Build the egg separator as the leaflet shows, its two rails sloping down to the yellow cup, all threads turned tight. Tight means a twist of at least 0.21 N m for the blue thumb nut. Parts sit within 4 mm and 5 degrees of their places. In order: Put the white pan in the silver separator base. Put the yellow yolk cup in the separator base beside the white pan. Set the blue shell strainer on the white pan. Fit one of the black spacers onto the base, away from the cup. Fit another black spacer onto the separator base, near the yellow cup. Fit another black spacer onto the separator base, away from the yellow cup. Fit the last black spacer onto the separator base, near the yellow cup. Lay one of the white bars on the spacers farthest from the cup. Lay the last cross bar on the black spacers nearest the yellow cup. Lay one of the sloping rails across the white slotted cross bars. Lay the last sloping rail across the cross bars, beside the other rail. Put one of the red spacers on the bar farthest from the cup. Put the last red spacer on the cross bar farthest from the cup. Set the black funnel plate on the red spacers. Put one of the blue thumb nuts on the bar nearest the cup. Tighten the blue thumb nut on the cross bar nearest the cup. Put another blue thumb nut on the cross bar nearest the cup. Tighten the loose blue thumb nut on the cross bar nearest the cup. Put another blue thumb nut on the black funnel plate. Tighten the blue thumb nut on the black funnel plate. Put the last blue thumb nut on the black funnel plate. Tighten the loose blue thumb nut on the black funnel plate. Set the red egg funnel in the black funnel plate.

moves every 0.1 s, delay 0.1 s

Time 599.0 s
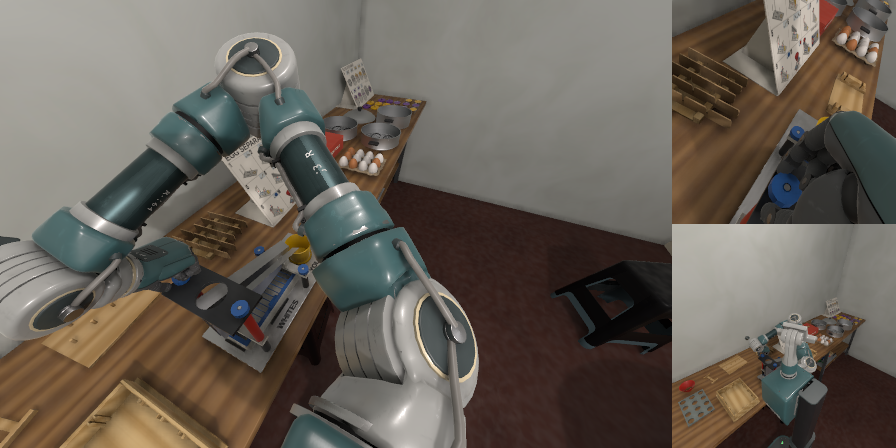C546 R420596307478597508529498596014t515529624i516572627m507544574r490540566l478539560e475522334 E435545

R503500495i500487498
Ri500486497
Rt499495500i499489497
R504500497t500493500i499491497
R504500499
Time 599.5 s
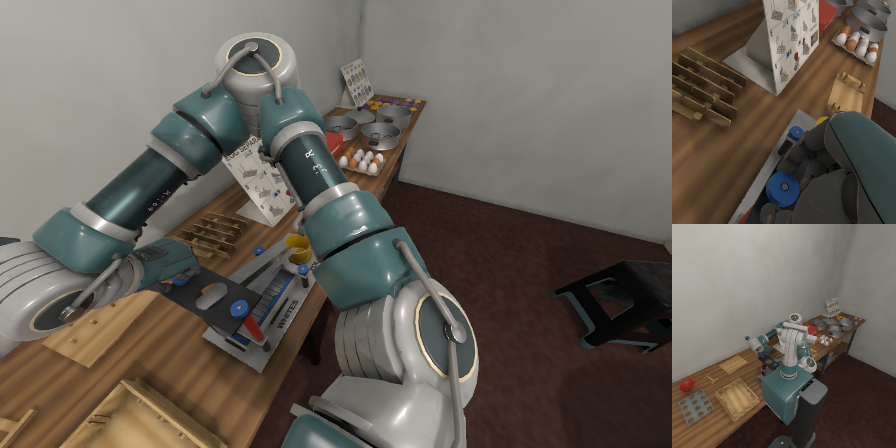C546 R421596307478597508529498596015t515528624i516572626m507544574r490540566l478539560e475522334 E435545

R505499501i499491497
R505499502
R504499501
hold
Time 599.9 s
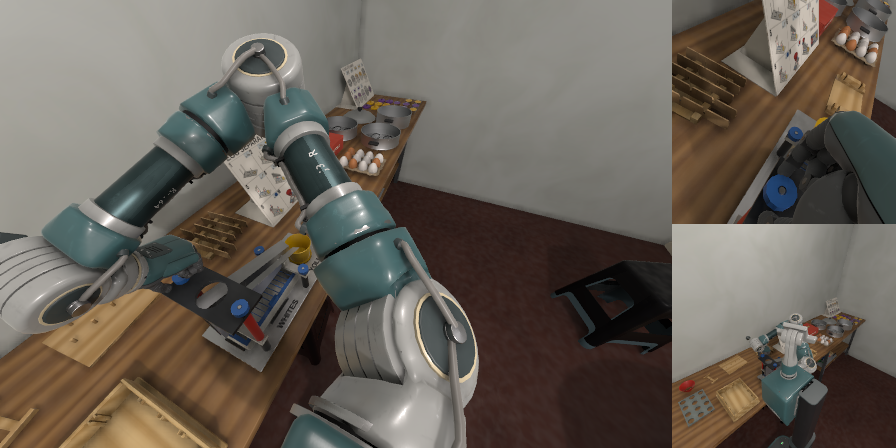C546 R421596308478597508529499596019t515523624i515569625m507544574r490540566l478539560e476522335 E435545

Ri500496499
Ri500497499
Ri500498500
hold
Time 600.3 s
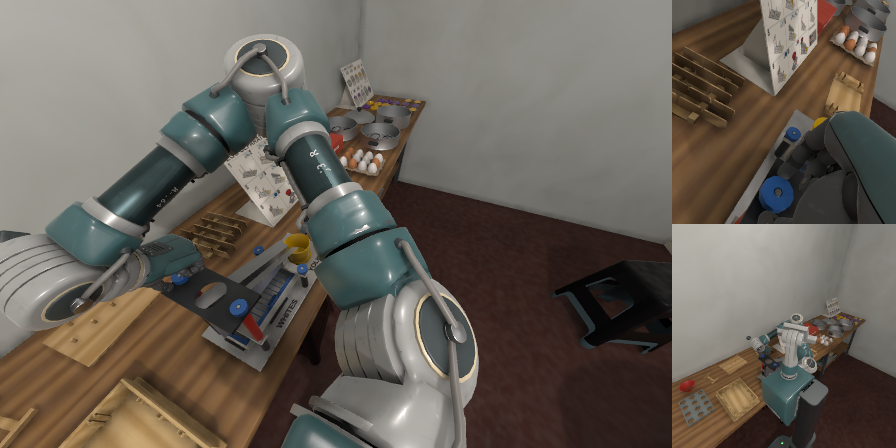C545 R421596309479597508529499596018t515523624i515568624m507544574r490540566l478539560e476522336 E435545

Ri500499500
Rt500504501i500502501
R500500498t500510501i501503501
Rt500512500
R501500498t500508497i501489498r500500499l501500499
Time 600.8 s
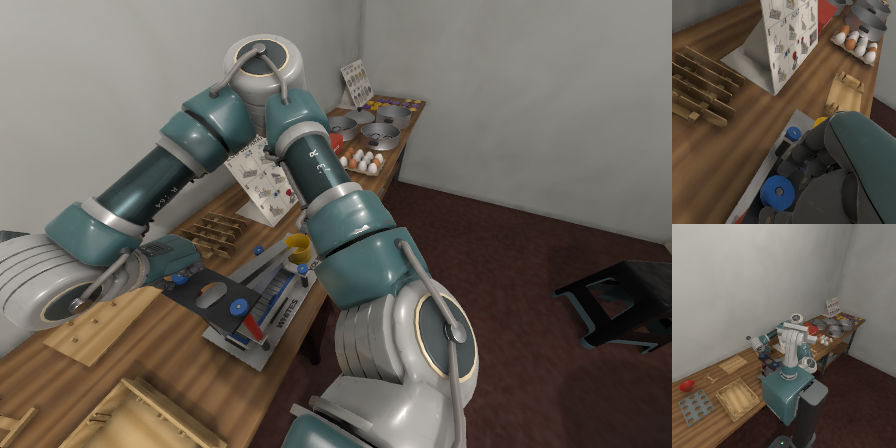C545 R421596309479597508529499596014t515528625i515571625m507544574r490540566l478539560e476522336 E435545

R501500499t502518493i503476494m500500497r500500497l501500498
Rt503528488i505467488l501500497
Rt503531487i505468487m500500497r500500497
Rt504535484i507467485m500500497r500500497l500500498
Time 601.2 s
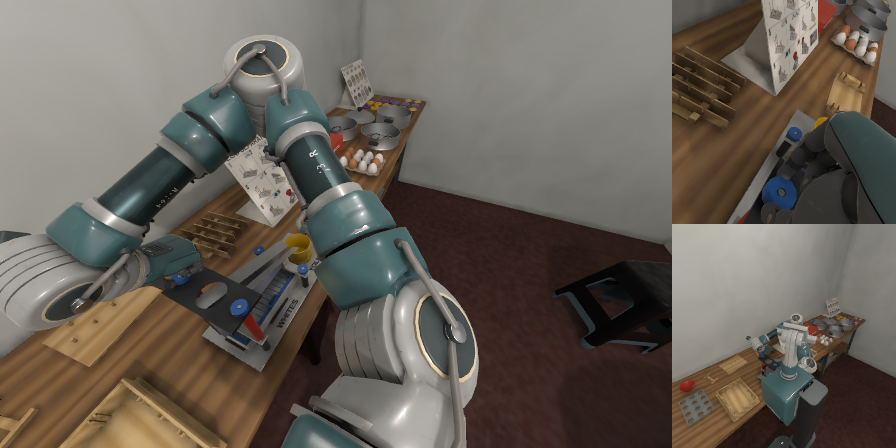C545 R421597309479597508529499596010t515530624i515567625m507544571r490540564l479539557e476523336 E435545

Rt505538481i507464482m500500497r500500497l500500498
Rm500500497r500500497l500501498
Rm500500497r500500497l501501498
R502499498500501500500t504536482i506463482m500500497l500501498
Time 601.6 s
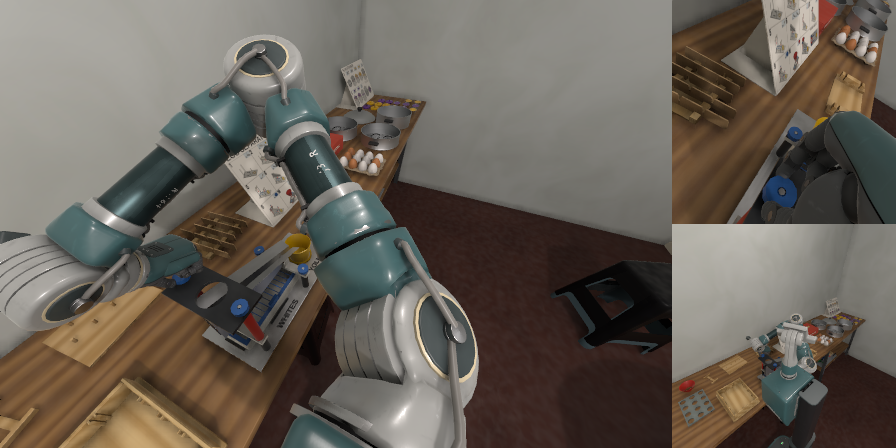C545 R421597309479597508529499596009t516531624i516567625m507544567r490540560l479540554e476523336 E435545

R502499498500507500500m500500497r500501497l500501498e496498497
R502499497500514500500
R501499497500519500500m500501498l500501498e487494489
R501499497500520500500r500501499e487490486
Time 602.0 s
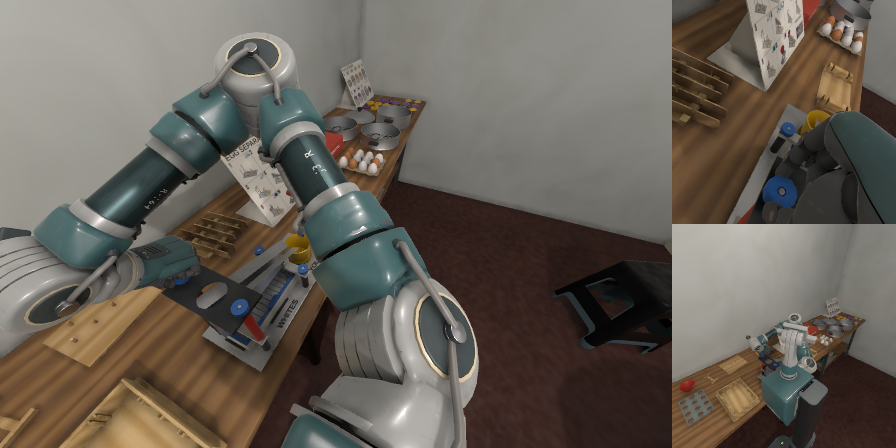C545 R421597309479597510540499591009t514531624i517567625m507544564r490541557l478541552e474522335 E435545

R502499496500520499500
R502499496500521499500
R502499496500521500500t508536482r499502499
R502499496500520500500
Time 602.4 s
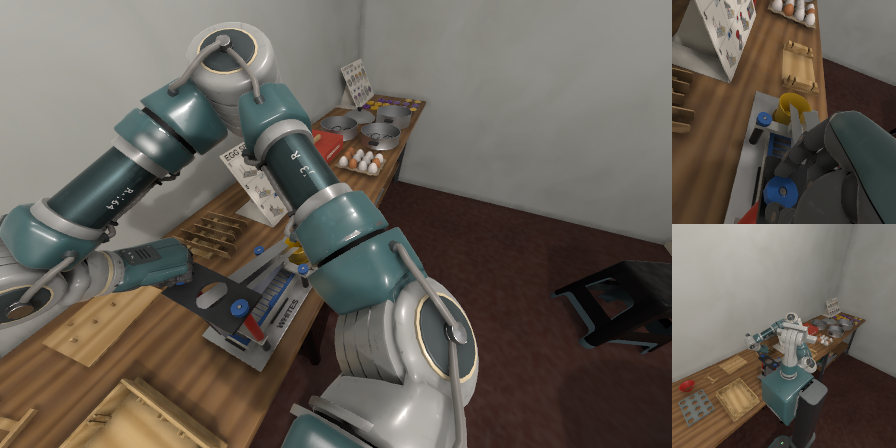C546 R421597309483597516564498577009t512532623i517567625m507545563r490542556l478542551e470520330 E435545

R502499496500513500500
hold
Rt511535482
R503499495499501499500
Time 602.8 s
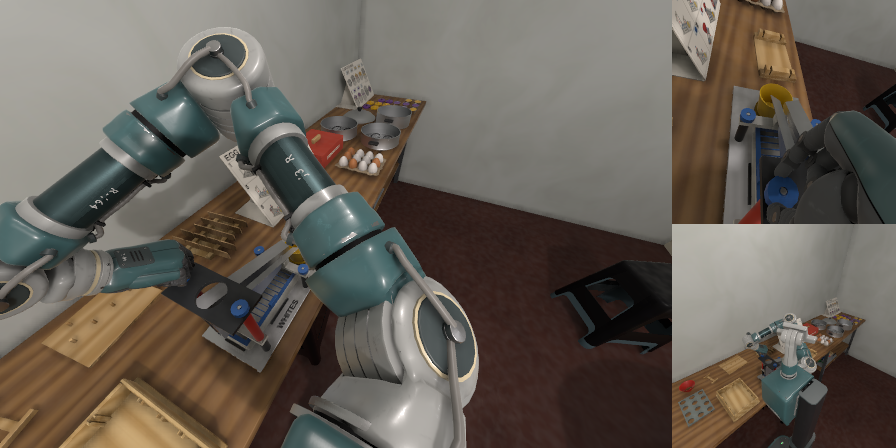C546 R421597309485597518575499567009t511532623i518567625m507545563r490543556l478542551e467521329 E435545

hold
hold
R502499496500508500500e496500497
R501499496500515500500t510535482e494501496
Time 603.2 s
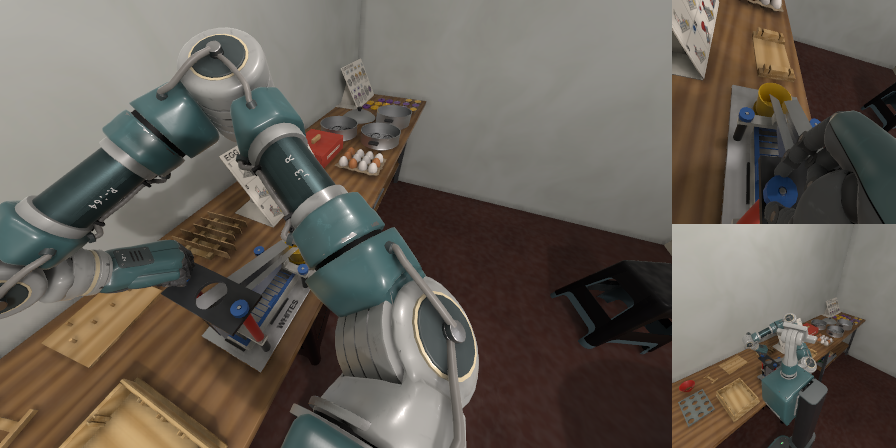C546 R421597309486597518575499566009t513532623i518567625m507545563r490543556l478542551e467521328 E435545

R501499496500520500500e493503496
R501499496500520500500
R501499496500520500500
R501499496499519500500t511535483
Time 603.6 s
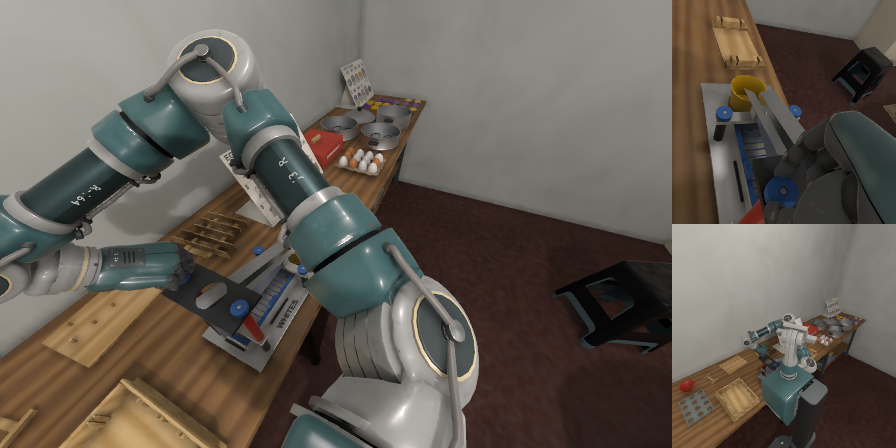C546 R421597309491597522589498545009t513532623i518567625m507545563r490543556l478542551e465521327 E435545

R501499495499515500500
R501499495499511500500
R501499495500508500500
R500499495500507500500
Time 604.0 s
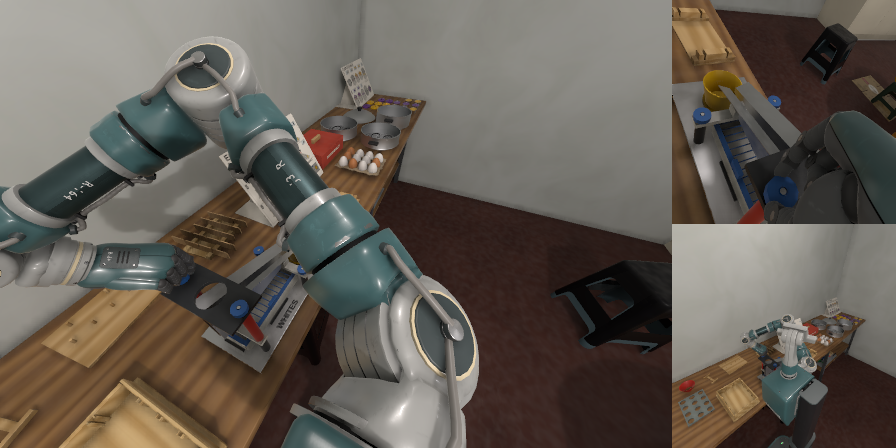C546 R421597309495597522596498528009t514532623i518567625m507545563r490543556l478542551e463522327 E435545

R500499497500507500500
R499499498499507500500
hold
R500499497
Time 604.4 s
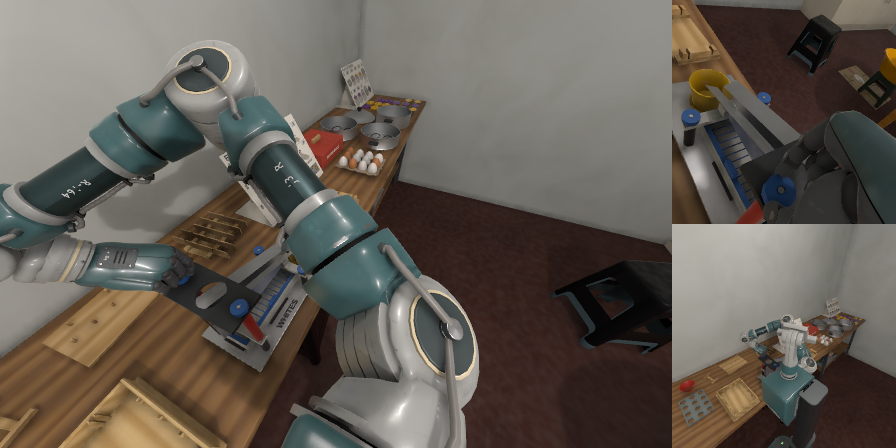C546 R421597309497597523598498520009t514532623i517567625m507545563r490543556l478542551e463523327 E435545

Rt512535482
hold
hold
R500499498500500500500
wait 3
Rt508522492i502475491
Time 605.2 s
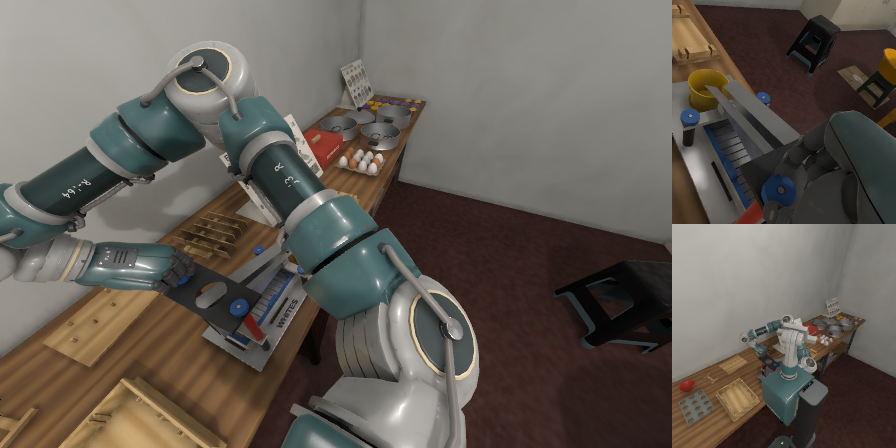C545 R421597309498597522598498521010t515531623i517567625m507545563r490543556l478542551e462523327 E435545

Rt501504499i500496499
Rt500499500i500501500
Rt500499500i500501500
R501500498t501498500i500501500
Rt501498500i500501500
Rt501493500i500504500m500499503r500498502l500499502
